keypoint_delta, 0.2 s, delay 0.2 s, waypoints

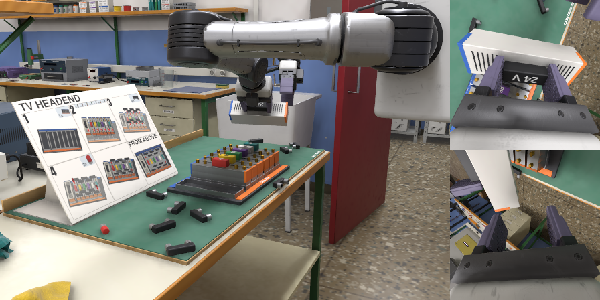R 191 188 1393, -13 78 -61, 15 62 77, 62. L 94 201 1303, 17 71 68, 97 0 -25, 60. Base. Camera 417, 0 25 97, 100 1 0

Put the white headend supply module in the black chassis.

R478512568526531521504510538 L449479447483537449507535455 B500500500
